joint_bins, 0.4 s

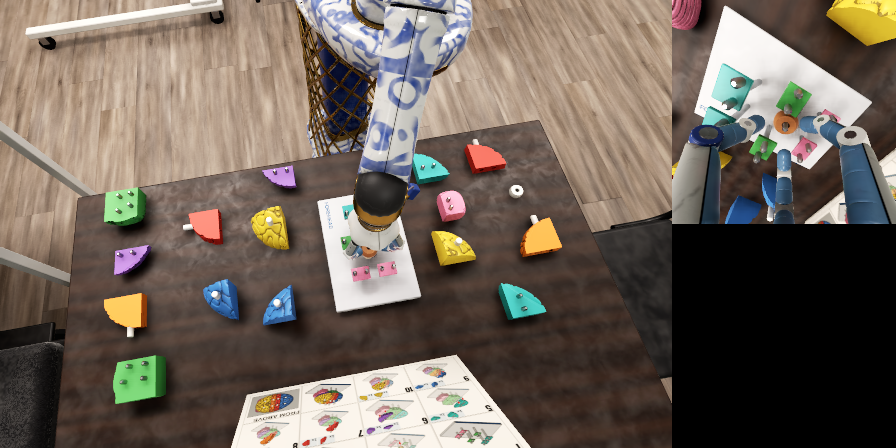R joints 23 52 -11 87 11 45 -23, 500 -263 841, -6 2 -100, 96 -26 -6, 46, tips 0 -33 146, 25 15 147, -26 15 147. Torso joints 572. Base. Camera 718 -415 1566, -36 14 -92, 43 90 -3

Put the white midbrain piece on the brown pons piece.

111 99 123 146 126 139 141 79 128 130 128 128 128 127 128 128 128 128 128 128 128
